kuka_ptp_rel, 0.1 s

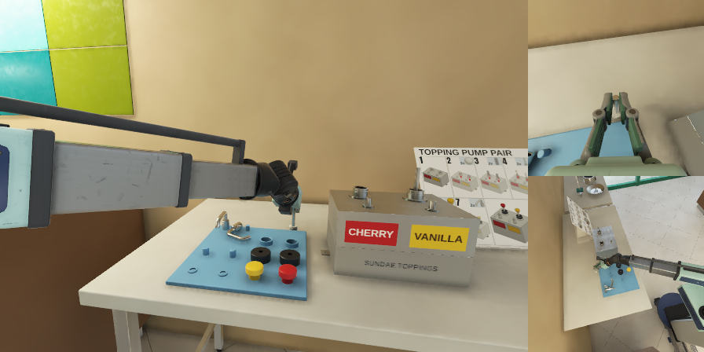R joints -56 81 135 129 40 -33 130, 480 779 859, 13 83 -55, 99 -15 0, 11. Torso joints 612. Base. Camera 507 38 1100, -16 97 -19, 99 16 1

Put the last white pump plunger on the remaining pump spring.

GRIP(0.0)
